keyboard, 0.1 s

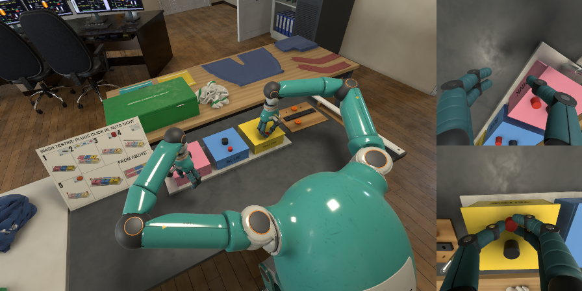R 177 741 794, 0 100 -1, -90 -1 -43, 9, tips 0 -13 144, 12 13 146, -12 14 146. L -186 724 529, 0 100 0, -78 0 63, 59, tips 0 38 146, 12 -37 147, -12 -38 147. Base. Camera 850, -6 71 70, 100 9 0

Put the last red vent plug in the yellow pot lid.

R> r1 x9 thumb 0 -16 10 index 0 13 7 middle 0 13 6
